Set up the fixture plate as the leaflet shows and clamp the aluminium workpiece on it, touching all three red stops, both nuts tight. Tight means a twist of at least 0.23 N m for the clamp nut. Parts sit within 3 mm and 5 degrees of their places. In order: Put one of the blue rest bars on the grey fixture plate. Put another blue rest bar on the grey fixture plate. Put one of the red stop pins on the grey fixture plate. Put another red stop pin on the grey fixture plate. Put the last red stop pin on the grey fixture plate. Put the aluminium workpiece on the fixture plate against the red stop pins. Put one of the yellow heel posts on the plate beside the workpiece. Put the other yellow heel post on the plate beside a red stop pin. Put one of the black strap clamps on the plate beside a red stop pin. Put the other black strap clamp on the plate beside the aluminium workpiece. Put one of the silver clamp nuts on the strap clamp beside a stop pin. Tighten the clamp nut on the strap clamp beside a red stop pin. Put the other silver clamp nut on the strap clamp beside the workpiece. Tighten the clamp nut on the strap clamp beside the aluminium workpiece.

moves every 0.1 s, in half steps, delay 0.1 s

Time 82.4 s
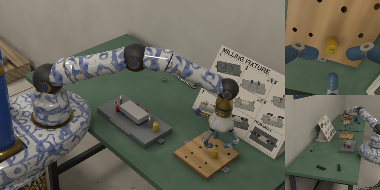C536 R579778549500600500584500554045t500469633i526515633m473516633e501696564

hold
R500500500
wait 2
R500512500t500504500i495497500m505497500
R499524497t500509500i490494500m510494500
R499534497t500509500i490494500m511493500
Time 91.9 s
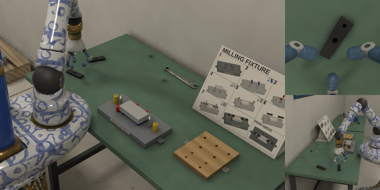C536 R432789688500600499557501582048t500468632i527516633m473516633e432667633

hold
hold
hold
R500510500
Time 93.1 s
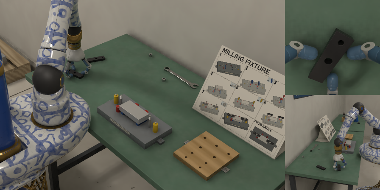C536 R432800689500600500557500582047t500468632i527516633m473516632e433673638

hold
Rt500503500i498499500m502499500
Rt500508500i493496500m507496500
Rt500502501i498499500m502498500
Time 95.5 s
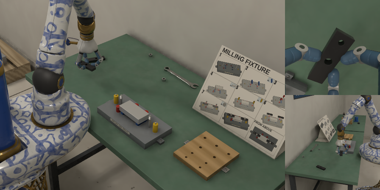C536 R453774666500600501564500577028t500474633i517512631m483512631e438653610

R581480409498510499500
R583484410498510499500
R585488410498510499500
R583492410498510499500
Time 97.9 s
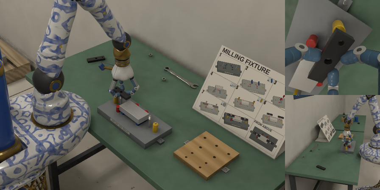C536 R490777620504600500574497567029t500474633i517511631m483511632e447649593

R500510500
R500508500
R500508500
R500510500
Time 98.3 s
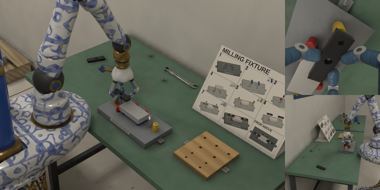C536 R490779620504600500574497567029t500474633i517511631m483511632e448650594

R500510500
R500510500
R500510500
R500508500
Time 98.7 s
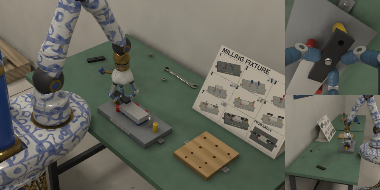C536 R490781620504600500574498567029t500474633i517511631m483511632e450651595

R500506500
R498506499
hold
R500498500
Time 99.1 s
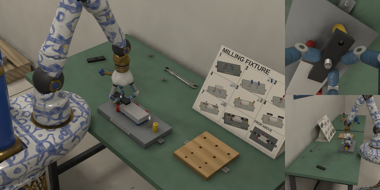C536 R490782620504600500574497567029t500474632i517511631m483511632e451651596

hold
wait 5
R500496500t500507496i499497499m501496498
Rt500503499i500498500m500498500
Rt500499500i501500500m499500500
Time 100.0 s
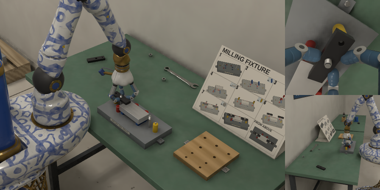C536 R490782620504600500574497567029t500474632i517512631m483512632e451651596

Rt500498500i501500500m499500500
Rt500498500i502501500m498501500
Rt500498500i503501500m497501500
R497496501t500495500i506503500m494503500
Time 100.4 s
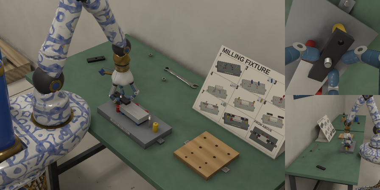C536 R490782620504600500574497567035t500471633i519513632m481513632e450651596

R495476509500498500500t500495501i508503500m492504500
R489460526500492500500t500498500i507503501
R477468562500482500500
R466484596497474501500m498500500
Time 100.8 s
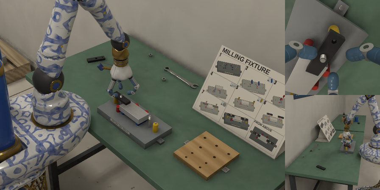C536 R486775629504600500567497574047t500467633i527516632m474516632e446649595

R460496615497468501500
R456500618499462502500
R455500616501460503500
R457500616501458503500
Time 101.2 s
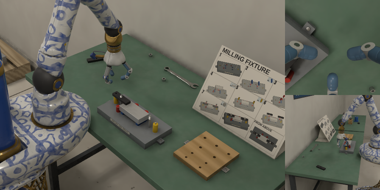C536 R477775655503600499544500590047t500468633i527516632m473516632e446653606

R457500616501456503500
R457502616501456503500
R458504614501456503500
R457504616501456503500
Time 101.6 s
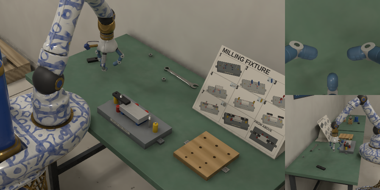C536 R469775677502600499516501599047t500468633i527516632m473516632e448660619

R457508616501456503500
R457512616502458501500
R460518613502460501500
R460524613502462501500
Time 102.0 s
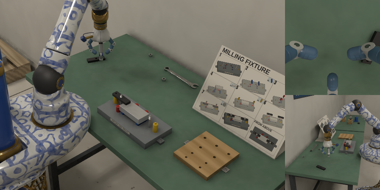C536 R459778702501600498484502599047t500468633i527516632m473516632e448673634

R463536604504468501500
R468544589504472501500
R478548560504480501500
R489548532503490499500
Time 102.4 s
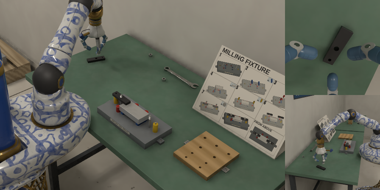C536 R452788722500600499464501593047t500468633i527516632m473516632e446691647

R498530512503496499500
hold
hold
hold
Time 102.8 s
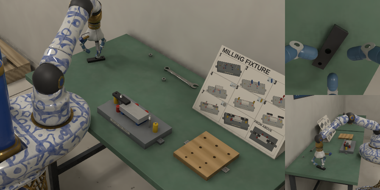C536 R452790723500600500463501593047t500468633i527516632m473516632e446694649

hold
hold
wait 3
R503508499
R503518499
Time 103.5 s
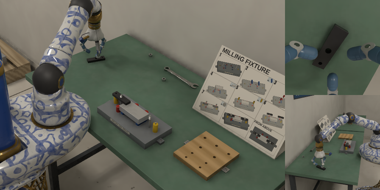C536 R452792723500600500463500593047t500468633i527516632m473516632e446694649

R503526499
R502530501
R502528501
R500524500
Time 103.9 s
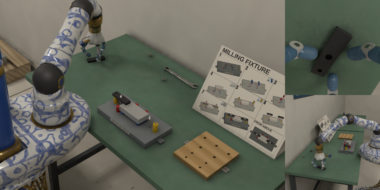C536 R452797723500600500463500593047t500468633i527516632m473516632e447698650

R500516500
R500510500
hold
hold
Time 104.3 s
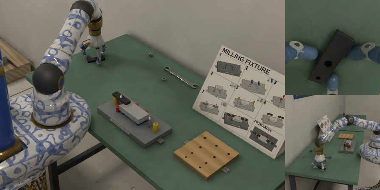C536 R452800723500600500463500593047t500468633i527516632m473516632e447699651

Rt500503500i498498500m502499500
Rt500508500i493496500m507496500
Rt500502500i498498500m502499500
Rt500503498i495497498m505497498
Rt500505497i493495496m507496496
Rt500507497i491494495m509494495
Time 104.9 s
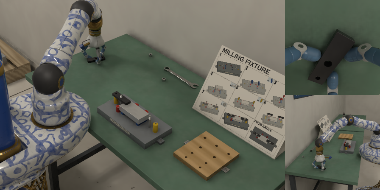C536 R452800723500600500463500593035t500473631i521513631m479513631e447699651

Ri493496497m507496497
Rt500507498i495496498m505495498
Rt500508498i496495499m503495499
Rt500508497
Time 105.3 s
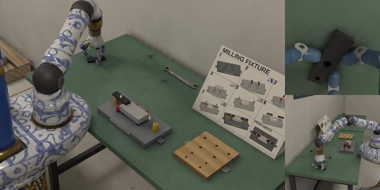C536 R452800723500600500463500593029t500474632i517512630m483512630e447699651

Rm503494498
hold
Ri498494498
R501496498
R502472494m502493498
R507442485500502500500
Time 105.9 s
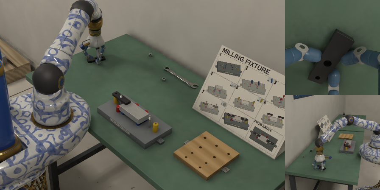C536 R453798722500600500463500593028t500474632i517512631m483512631e447697650

R521422461500508500500
R537418434500516500500
R546428412499522502500i499493498
R553442398497526501500i496495496m505495496
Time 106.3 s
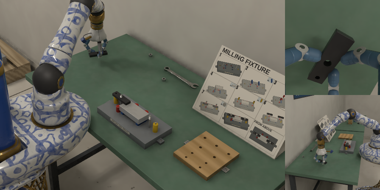C536 R458784712500600501470499596028t500474632i516512631m483512631e450679639

R557456392497528501500
R557466392497528501500
R558472391497530501500
R558478389498532499500i497495497m503495497
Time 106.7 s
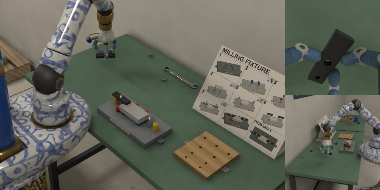C536 R470775689500600501491499600027t500474632i516512630m485512630e453665622

R558482389498532499500
R558484389497532501500
R561486387497534501500
R559490387497534501500
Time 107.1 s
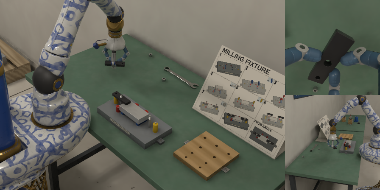C536 R482771665500600501515499599027t500474632i516512630m485512630e453656608

R558492389497532501500m502494498
R558492389497532501500
R559494391498532499500
R558496391498532499500
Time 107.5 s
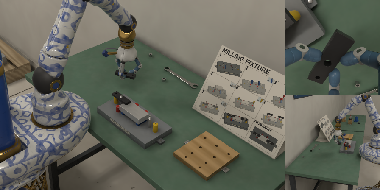C536 R495770641499600501539500592027t500474632i516512630m485512631e453652597

R558496389498530499500
R558498389498530499500
R560498389498528499500
R559498393498526499500
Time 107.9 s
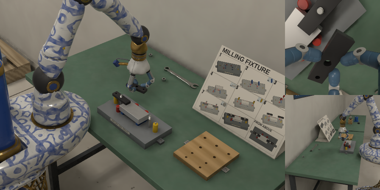C536 R508770617500600501559500581027t500474632i516512630m485512631e455651589

R556500394498524499500t500507497m503495497
R549504404497520501500
R537510428498514499500
R527516452498510499500
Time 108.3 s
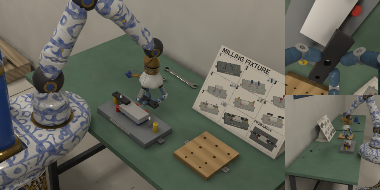C536 R519770595499600500571501570027t500474633i516512630m485512631e461653584

R512512477
R504504493
hold
hold
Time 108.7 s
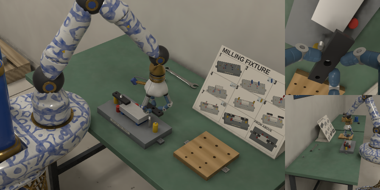C536 R522773590499600500574501568027t500474633i516512630m485512631e463654584

hold
hold
R496500499
R493502496
R492502493499500497500
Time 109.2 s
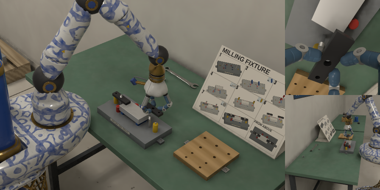C536 R521773590499600499573501568027t500474633i516512630m485512631e463654583

R494502492
R494502494
R494504494
R494504494
